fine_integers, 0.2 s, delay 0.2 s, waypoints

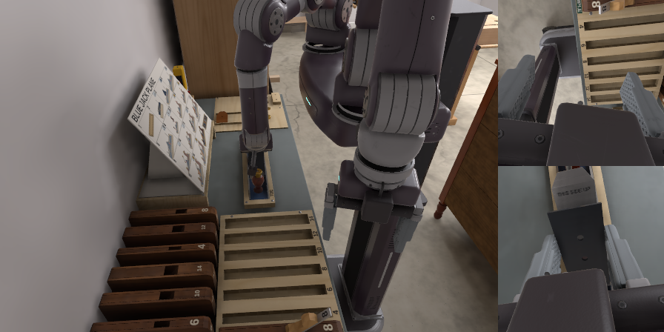R 276 -99 113, -1 -71 -70, -100 0 1, 49. L 131 444 322, 0 -1 -100, 96 -28 1, 94. Base. Camera 296 759 716, 1 -79 -62, -100 3 -5
27608,-9887,11303,17534,-17452,7253,4928,13099,44410,32247,25023,18825,-72,9400,0,0,0

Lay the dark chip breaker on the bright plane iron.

27655,-9772,9610,17583,-17484,7238,3927,13150,44512,32258,25113,18702,-80,9400,-9,-14,-1
